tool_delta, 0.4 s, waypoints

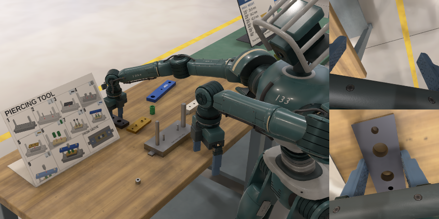R -220 1037 1669, -1 100 0, 64 1 77, 50. L 117 753 1000, 0 100 0, 37 0 -93, 110. Base. Camera 1052, 0 51 86, 100 0 0

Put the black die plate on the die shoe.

R476503465500500481490 L500500500 B500500500
